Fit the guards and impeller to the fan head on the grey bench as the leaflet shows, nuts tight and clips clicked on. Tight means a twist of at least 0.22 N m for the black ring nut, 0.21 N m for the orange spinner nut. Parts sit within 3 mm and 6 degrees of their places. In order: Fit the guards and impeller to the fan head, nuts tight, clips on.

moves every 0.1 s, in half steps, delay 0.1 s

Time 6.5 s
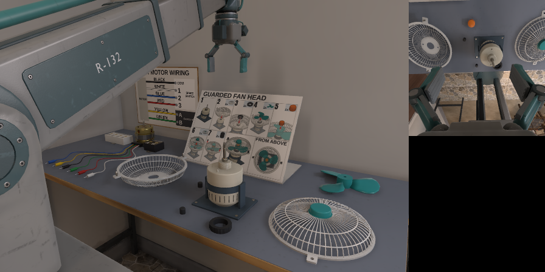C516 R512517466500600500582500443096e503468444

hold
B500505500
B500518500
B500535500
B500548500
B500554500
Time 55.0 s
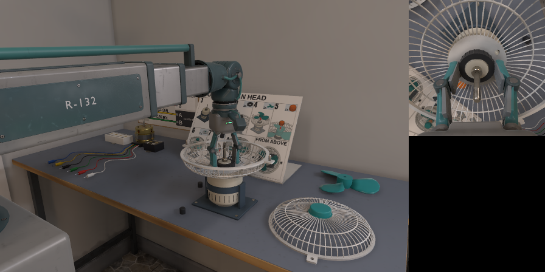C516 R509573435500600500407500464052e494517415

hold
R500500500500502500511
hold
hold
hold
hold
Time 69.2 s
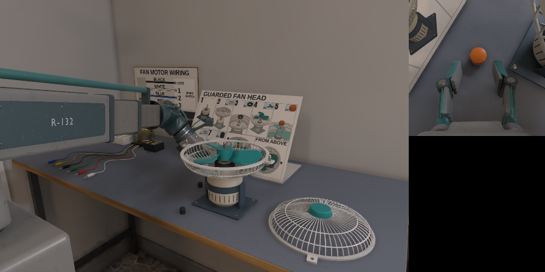C516 R501593472564577496493500400048e458544451

hold
hold
R514518498
R529536497
R537544496
R535540498
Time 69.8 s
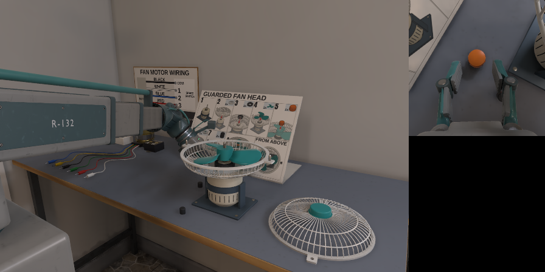C516 R503596472564577495492500400048e460547452

R522524500
hold
hold
R500500500500498500460
R500500500500498500460
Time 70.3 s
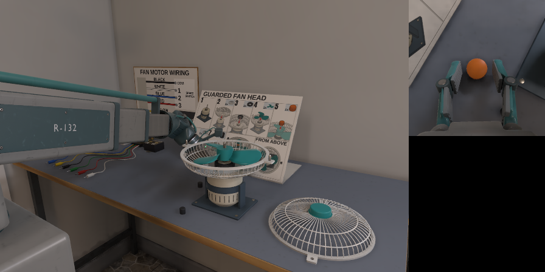C516 R508601472564577495492500400048e464551452

R500500500500500500460
R500500500500500500460
R500500500500500500467
hold
hold
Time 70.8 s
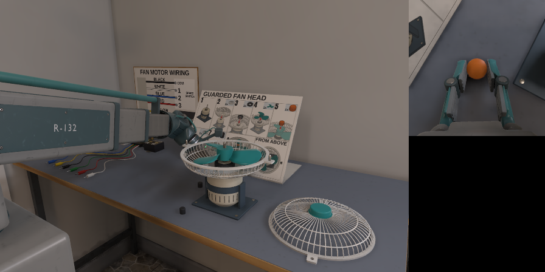C516 R508601472564577495492500400030e464551451

hold
R492484515500498500500
R483462530500490500500
R475422543500468500500
R475388545500440500500
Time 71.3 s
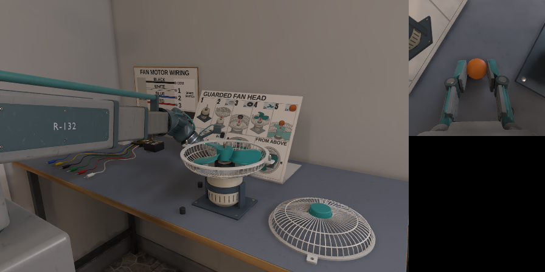C516 R507599473564577496494500400030e463550452

R480356535500412500500
R486342524500394500500
R492344515500388498500
R495354507502388498500
R498364500502390498500
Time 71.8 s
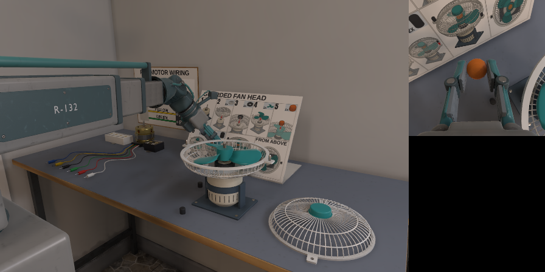C516 R503572480556578530548499412030e463527440

R502372490502392498500
R506392475502398498500
R509424457502408500500
R513458429502410500500
R516482399500402500500
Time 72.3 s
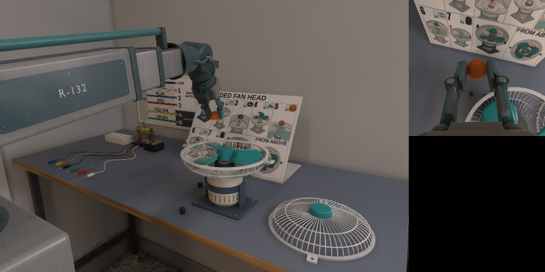C516 R504548476519577561596499471030e478507422

R519492371500392500500
R520498349500382500500
R522506341500384502500
R521518343500394502500
R517532367500414502500
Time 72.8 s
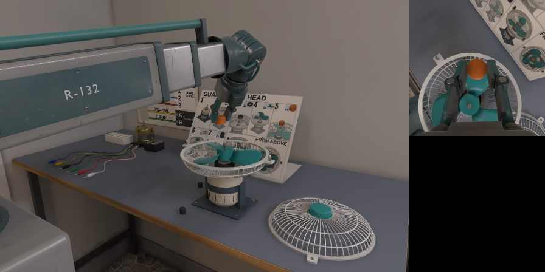C516 R508547449473577557590499544030e502505402

R511542407500442502500
R507540446498466502500
R504530476
hold
hold
